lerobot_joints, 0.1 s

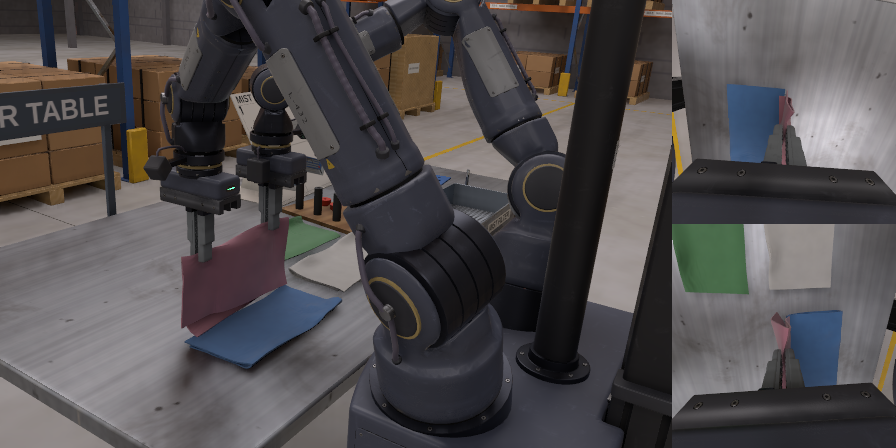R joints -15 38 14 93 -30 62 -49, 466 -50 139, 0 0 -100, -100 -4 0, 4. L joints -15 32 3 99 -24 59 -56, 460 119 138, 0 0 -100, 100 4 0, 5. Torso joints 539. Base. Camera -159 743 491, 50 -80 -33, -84 -54 5
{"right_j1.pos": -15.0, "right_j2.pos": 38.4, "right_j3.pos": 13.6, "right_j4.pos": 93.0, "right_j5.pos": -30.1, "right_j6.pos": 62.3, "right_j7.pos": -48.8, "right_grip.pos": 4, "left_j1.pos": -14.9, "left_j2.pos": 31.7, "left_j3.pos": 2.5, "left_j4.pos": 98.6, "left_j5.pos": -24.4, "left_j6.pos": 58.5, "left_j7.pos": -56.1, "left_grip.pos": 4, "t1.pos": 539.5, "forward.pos": 0.0, "left.pos": 0.0, "turn_left.pos": 0.0}

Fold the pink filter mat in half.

{"right_j1.pos": -14.5, "right_j2.pos": 41.1, "right_j3.pos": 13.1, "right_j4.pos": 89.8, "right_j5.pos": -30.6, "right_j6.pos": 62.3, "right_j7.pos": -49.9, "right_grip.pos": 0, "left_j1.pos": -14.0, "left_j2.pos": 34.4, "left_j3.pos": 2.4, "left_j4.pos": 95.5, "left_j5.pos": -24.5, "left_j6.pos": 58.5, "left_j7.pos": -57.1, "left_grip.pos": 0, "t1.pos": 539.5, "forward.pos": 0.0, "left.pos": -0.1, "turn_left.pos": 0.0}
